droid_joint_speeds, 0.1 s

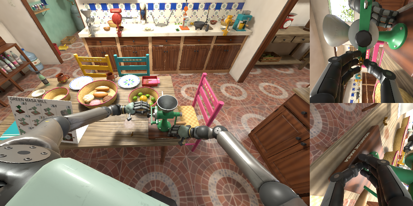R joints 37 18 -55 68 -51 -5 22, 544 70 46, 9 75 -66, 9 65 75, 0, tips 0 -5 142, 23 2 146, 0 8 148, -23 2 146. L joints 33 50 -64 59 -2 66 48, 598 264 164, 40 -92 2, 1 -2 -100, 10, tips 0 14 145, 23 -9 145, 0 -14 146, -23 -7 145. Torso joints 837. Base. Camera 127 30 783, 63 24 -73, 36 -93 0

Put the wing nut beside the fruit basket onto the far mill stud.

[0.00, 0.00, 0.00, 0.00, 0.00, 0.00, 0.00, 1.00, 0.000, 0.000, 0.000, 0.000, 0.000, 0.000, 0.000, 0.000, 0.000, 0.000, 0.000, 0.000, 0.00, 0.00, 0.00, 0.00, 0.00, 0.00, 0.00, 0.89, 0.000, 0.013, 0.004, 0.000, -0.014, 0.002, 0.000, -0.010, 0.004, 0.000, -0.013, 0.002, 0.000, 0.000, 0.000, 0.00]
